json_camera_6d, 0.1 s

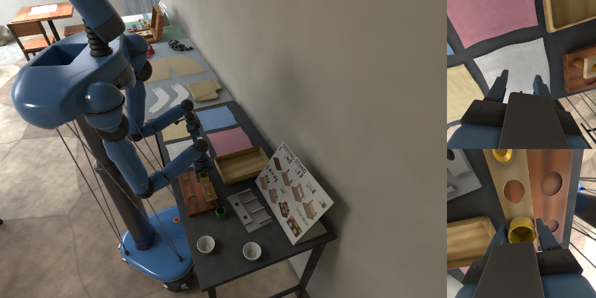R -103 152 1430, 3 73 68, -95 24 -22, 62. L -165 -73 1632, 17 75 64, -13 66 -74, 55. Base. Camera 2015, -3 -73 -68
{"right": {"position": [-0.103, 0.152, 1.430], "rotation": [0.320, 0.636, -0.702, -0.947, 0.238, -0.216], "gripper": 0.062}, "left": {"position": [-0.165, -0.073, 1.632], "rotation": [0.976, -0.041, -0.212, -0.132, 0.664, -0.736], "gripper": 0.055}, "base": [0.000, 0.000, 0.000]}

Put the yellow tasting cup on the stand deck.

{"right": {"position": [-0.103, 0.153, 1.430], "rotation": [0.321, 0.636, -0.702, -0.947, 0.239, -0.216], "gripper": 0.073}, "left": {"position": [-0.165, -0.073, 1.632], "rotation": [0.976, -0.041, -0.212, -0.132, 0.664, -0.736], "gripper": 0.055}, "base": [0.000, 0.000, 0.000]}
